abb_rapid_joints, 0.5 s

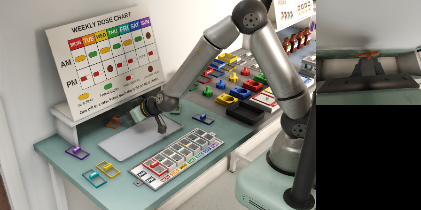R joints -31 25 10 122 -126 31 -37, 550 303 892, 80 17 -57, -21 98 0, 31. Torso joints 420. Base. Camera -356 1006 1616, 62 -60 -51, -70 -72 -1
MoveAbsJ [-30.6,25.2,9.6,121.6,-126.1,31.1,-36.8], vmax, fine, tool0;
g_MoveTo 31.2;
Set_torso [420.2];
Set_base [0.0,0.0,0.0];

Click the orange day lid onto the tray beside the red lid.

MoveAbsJ [-24.3,27.9,12.0,118.4,-140.0,26.3,-31.8], vmax, fine, tool0;
